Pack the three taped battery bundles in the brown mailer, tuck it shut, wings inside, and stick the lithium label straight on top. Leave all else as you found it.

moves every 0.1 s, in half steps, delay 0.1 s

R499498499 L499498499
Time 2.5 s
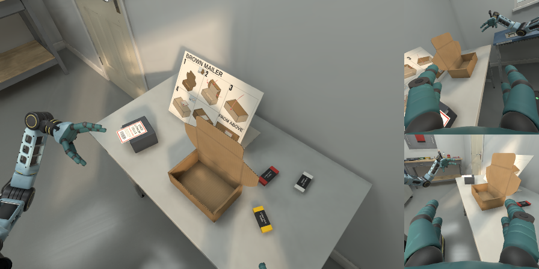C551 R512659271452522585587502549112t519434631i519566631m481566631r481434631e483691197 L394660378590516459456533416112t519566631i519434631m481434631r481566631e316701349

R499496499 L499496499
R499488499e501488501 L499488499e501488501
R499474499e500474500 L499474499e500474500
R499460499e500460500 L499460499e500460500
R497446497e500450503 L499446499e501450501
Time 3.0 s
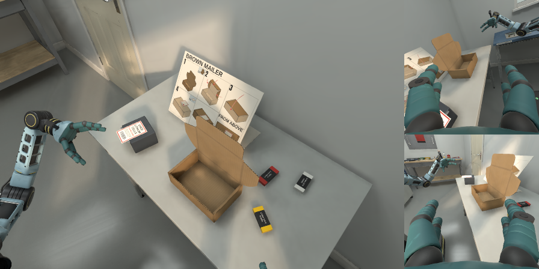C551 R513657271452523585587502549112t519434631i519566631m481566631r481434631e483689197 L394658378590516459456533416112t519566631i519434631m481434631r481566631e316699349

R499436499e503442506 L499436499e503442506
R499436499e503442506 L499436499e502442504
R499442499e502444504 L499442499e503444503
R499444499e500446503 L499446499e501446501
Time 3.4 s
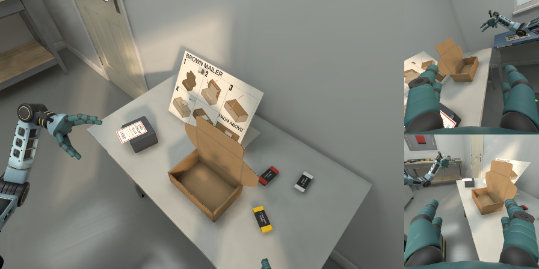C551 R513647271452523585587502549112t519434631i519566631m481566631r481434631e484680197 L394649378590516459456533416112t519566631i519434631m481434631r481566631e317690350

R499448499e500448500 L497448497e501448499
R499448499e500448500 L497448497e500448500
R497450497e500450500 L499450499e501450499
R497446497e500448500 L499448499e501448501
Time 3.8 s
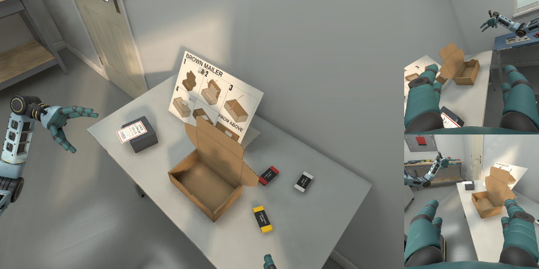C551 R513639271452523585587502549112t519434631i519566631m481566631r481434631e484672197 L394640378590516459456533416112t519566631i519434631m481434631r481566631e317681350

R499446499e500448503 L499446499e501448501
R499448499e500448503 L499448499e501448501
R499446499e500448503 L499446499e501448501
R499448499e500448503 L499448499e501448501
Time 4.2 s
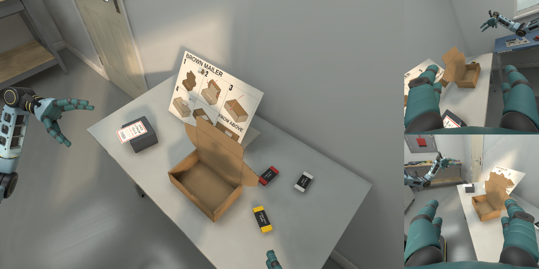C551 R513630271452523585587502549112t519434631i519566631m481566631r481434631e484663197 L394631378590516459456533416112t519566631i519434631m481434631r481566631e317673350

R499448499e501448501 L499448499e500448500
R499448499e500448500 L499448499e500448500
R497448497e500448500 L497450497e501450499
R497452497e497450500 L497452497e501450499
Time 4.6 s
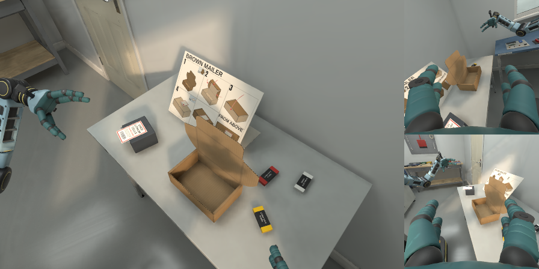C551 R513621271452523585587502549112t519434631i519566631m481566631r481434631e484654197 L394623378590516459457533416112t519566631i519434631m481434631r481566631e317664350

R497460497e496456499 L497460497e500456494
R499474499e497468500 L499472499e500468497
hold
hold
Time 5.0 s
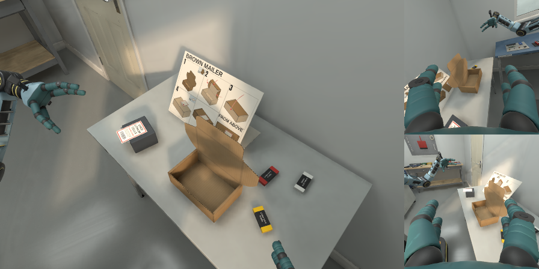C551 R512614271452522585587502549112t519434631i519566631m481566631r481434631e483647197 L394616378590516459457533416112t519566631i519434631m481434631r481566631e316657349

hold
hold
hold
B502500500
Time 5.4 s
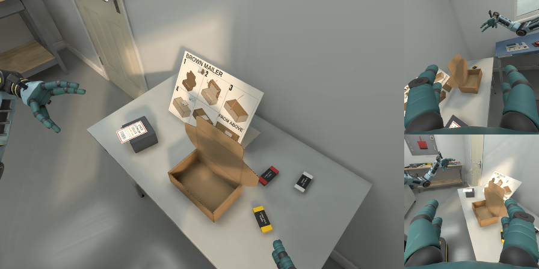C551 R513614271452523585587502549112t519434631i519566631m481566631r481434631e483646197 L394615378590516459456533416112t519566631i519434631m481434631r481566631e316656349

B507499500
B516498500
B525496500
B533495501
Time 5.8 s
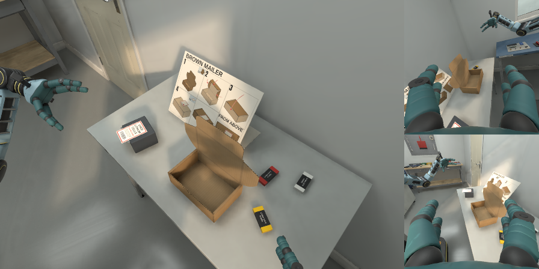C551 R516613274452522585587502549112t519434631i519566631m481566631r481434631e486646199 L397615380590515460457533416112t519566631i519434631m481434631r481566631e319656351

B539494501
B545493501
B550493501
B553493501
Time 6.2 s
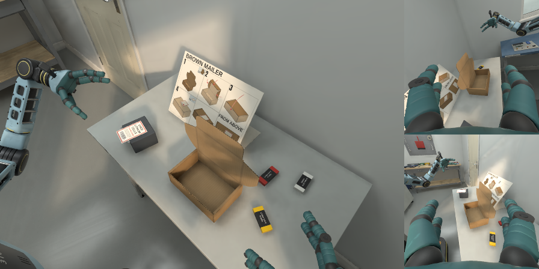C551 R531614285452523585587502549112t519434631i519566631m481566631r481434631e500646209 L412615392590516460457533416112t519566631i519434631m481434631r481566631e333656361

B555492501
B556492501
B555492501
B552492500
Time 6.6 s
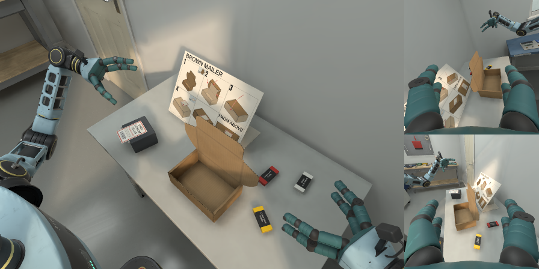C551 R551614301452523585587502549112t519434631i519566631m481566631r481434631e519646224 L432615407590516460457533416112t519566631i519434631m481434631r481566631e352656376

B548493500
B543494501
B536495501
B529496501
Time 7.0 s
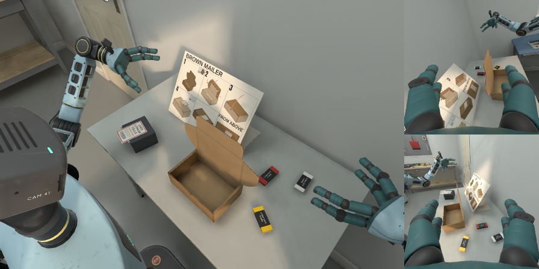C551 R568614314452523585587502549112t519434631i519566631m481566631r481434631e537646237 L448615420590516460457533416112t519566631i519434631m481434631r481566631e369656389

B521497500
L496498496 B513498500
hold
hold
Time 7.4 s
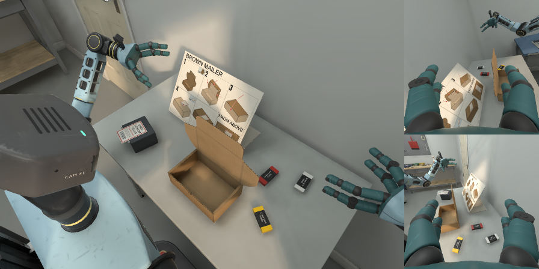C551 R574614319451523584587502549112t519434631i519566631m481566631r481434631e545646244 L455615424590516460457533416112t519566631i519434631m481434631r481566631e377656395

hold
hold
hold
hold
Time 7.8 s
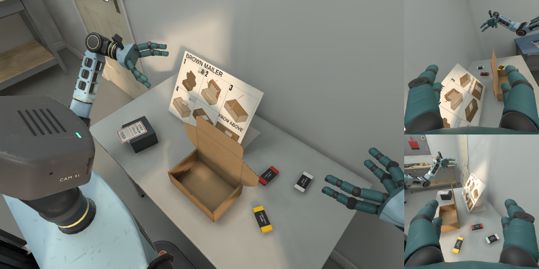C551 R573614318451522585587502549112t519434631i519566631m481566631r481434631e545646244 L454615424590516460457533416112t519566631i519434631m481434631r481566631e377656395

hold
hold
E504503
E523518
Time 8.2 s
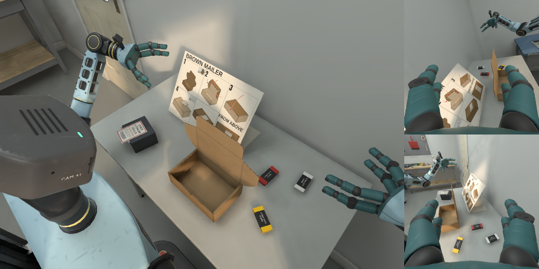C551 R574614318451522585587502549112t519434631i519566631m481566631r481434631e545646244 L454615424590516460457533416112t519566631i519434631m481434631r481566631e377656395

E549538
E568553
E567551
E545534
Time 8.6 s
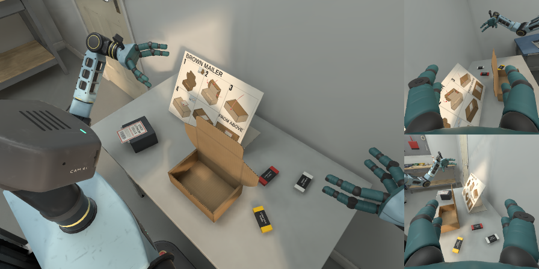C551 R574614318451522585587502549112t519434631i519566631m481566631r481434631e545646244 L454615424590516460457533416112t519566631i519434631m481434631r481566631e377656395

hold
hold
hold
hold
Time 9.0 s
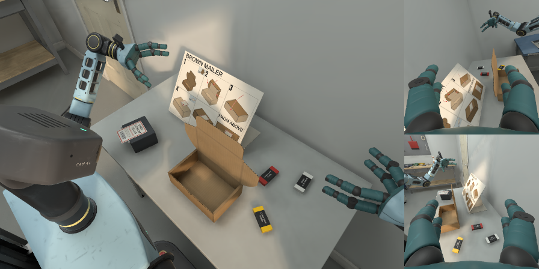C551 R574614318451523585587502549112t519434631i519566631m481566631r481434631e545646244 L454615424590516460457533416112t519566631i519434631m481434631r481566631e377656395

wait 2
R500510504497504499500t500507500i500493500m500493500r500507500
R501522511496510500500t500512500i500488500m500488500r500512500
R502544521489522501500t500511500
R503562532485532501500t500511499i500489499m500489499r500511499
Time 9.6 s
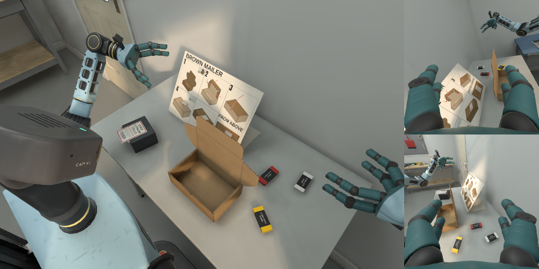C551 R574616320454524586589503546099t519443631i519558632m481558632r481442632e544647243 L454615424590516460457533416112t519566631i519434631m481434631r481566631e377656395

R503576541480538501500t500511500i500489500m500489500r500511500
R505584545480542501500t500511500i500489500m500489500r500511500
R504588547479542499500t500512500i500488500m500488500r500512500
R504590547478544500500t500512500i500489500m500489500r500511500
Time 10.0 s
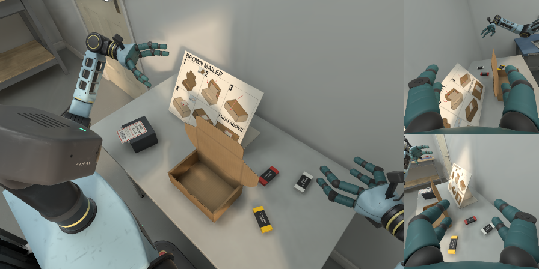C551 R575629327473533590596508525074t519456631i519546631m481546631r481454631e541652238 L454615424590516460457533416112t519566631i519434631m481434631r481566631e377656395

R505588549478544500500t500501500i500499500m500499500r500501500
R507590548479544502500t500510498i500485498m500485498r500515498
R507590548479544502500t500503500i500495500m500495500r500505500
R507590548478546500500t500503500
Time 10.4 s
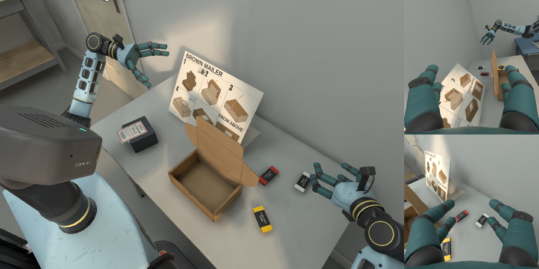C551 R577645336496545589599511499053t519466631i519535631m481535631r481465631e537656234 L454615424590516460457533416112t519566631i519434631m481434631r481566631e377656395

R505588549479546499500
R505588549479546499500
R506588551479544499500
R506588551478544500500
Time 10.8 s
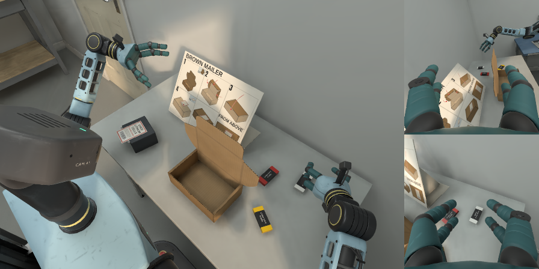C551 R579660344518556581596509473052t519466631i519534631m481534631r481466631e537658235 L454615424590516460457533416112t519566631i519434631m481434631r481566631e377656395

R507588553478544500500
R506588551478546500500
R505582549479544499500
R505574545481540498500
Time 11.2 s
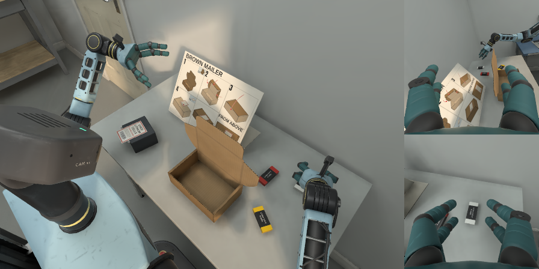C551 R581676353535566566586505449052t519466631i519534631m481534631r481466631e536663246 L454615424590516460457533416112t519566631i519434631m481434631r481566631e377656395

R504556534486530498500
R502538521490520498500
R501520511496512500500
R499508503
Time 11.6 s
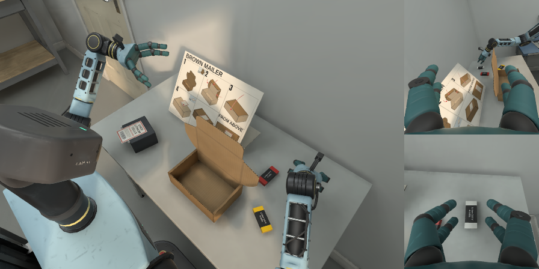C551 R582685358546571554577500436052t519466631i519534631m481534631r481466631e534666257 L454615424590516460457533416112t519566631i519434631m481434631r481566631e377656395

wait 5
R500498496
hold
hold
hold
R504516503
